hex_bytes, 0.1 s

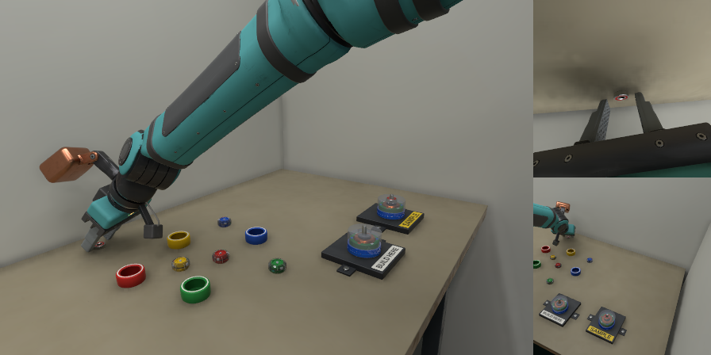R -341 282 573, -65 73 22, -31 1 -95, 39. Base. Camera 300, -1 28 96, 100 4 0

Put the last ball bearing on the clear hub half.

8047FD7F5800800800B83800800800
